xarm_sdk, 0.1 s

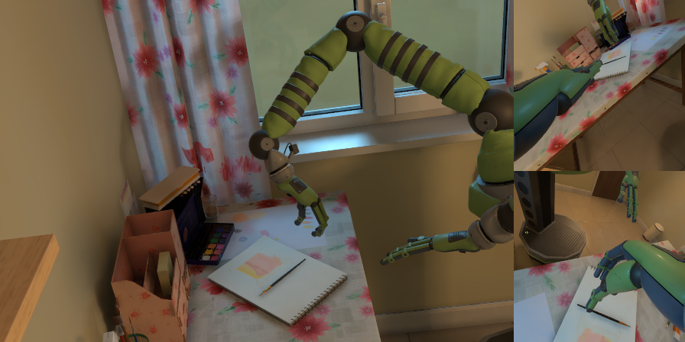R 413 -566 140, -6 -10 -99, -1 100 -10, 48, tips 15 9 146, 23 72 143, 6 73 144. L 385 -188 120, 10 -19 -98, -47 86 -21, 31, tips 63 -122 85, 27 -162 112, 4 -174 118. Camera 1421 435 1125, -57 -66 -49, -70 70 -14
right.set_servo_cartesian([413.5, -565.9, 140.1, -174.4, -3.7, -179.8])
right.set_gripper_position(349)
right.move_thumb(15.1, 9.0, 146.1)
right.move_index(22.9, 72.0, 143.5)
right.move_middle(6.2, 72.9, 144.1)
left.set_servo_cartesian([385.1, -187.8, 119.7, -167.9, -0.3, -151.1])
left.set_gripper_position(223)
left.move_thumb(62.6, -122.1, 84.8)
left.move_index(27.1, -162.4, 112.2)
left.move_middle(4.1, -173.9, 118.4)

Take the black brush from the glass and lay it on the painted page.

right.set_servo_cartesian([393.3, -555.1, 171.9, -174.7, -4.0, -179.8])
right.set_gripper_position(351)
right.move_thumb(15.1, 9.0, 145.5)
right.move_index(23.1, 71.6, 143.6)
right.move_middle(6.2, 72.8, 144.1)
left.set_servo_cartesian([385.3, -187.8, 119.6, -167.9, -0.2, -151.1])
left.set_gripper_position(226)
left.move_thumb(62.4, -122.2, 84.8)
left.move_index(27.0, -162.5, 112.2)
left.move_middle(4.0, -174.1, 118.1)
